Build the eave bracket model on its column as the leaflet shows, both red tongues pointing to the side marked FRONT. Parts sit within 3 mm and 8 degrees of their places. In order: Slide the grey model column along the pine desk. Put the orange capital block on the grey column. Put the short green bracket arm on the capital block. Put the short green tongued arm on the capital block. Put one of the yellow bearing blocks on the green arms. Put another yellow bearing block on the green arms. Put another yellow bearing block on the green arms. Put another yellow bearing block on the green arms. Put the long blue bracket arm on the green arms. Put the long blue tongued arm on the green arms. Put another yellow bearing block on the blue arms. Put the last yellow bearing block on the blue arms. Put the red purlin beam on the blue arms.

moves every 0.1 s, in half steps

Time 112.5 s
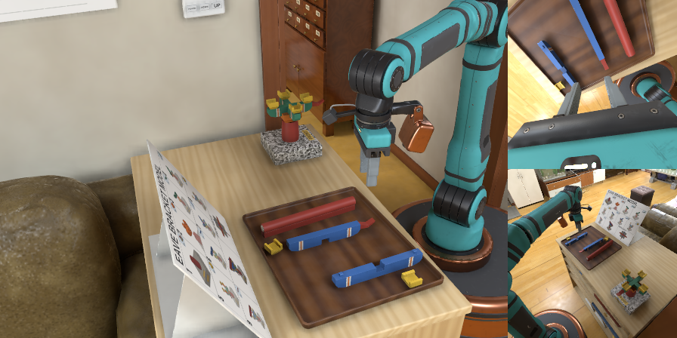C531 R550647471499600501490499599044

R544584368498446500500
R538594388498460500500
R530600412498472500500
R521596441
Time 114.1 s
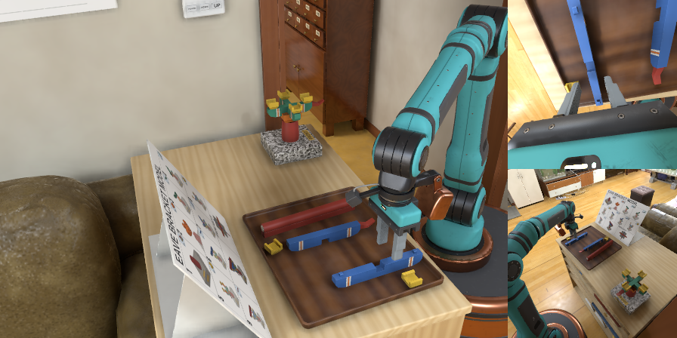C531 R558675449500600500466500594044

hold
hold
hold
R501510503500500500486
R501524503
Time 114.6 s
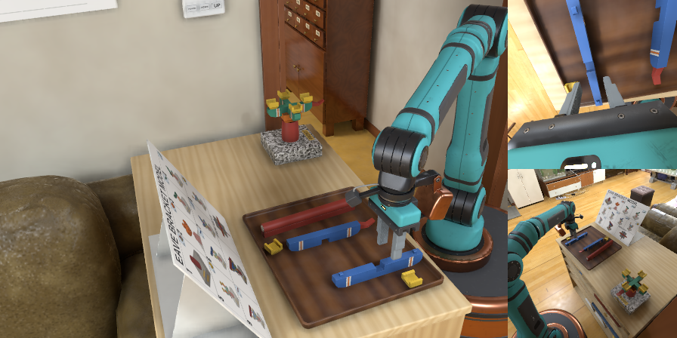C531 R557675449500600500466500594041

R501538503
R501544503
R501540503
R501534503
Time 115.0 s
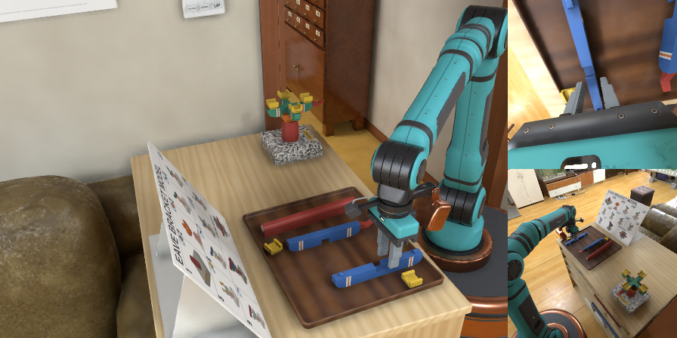C531 R557683449500600500466500594030

R501524503
R501516503
hold
hold
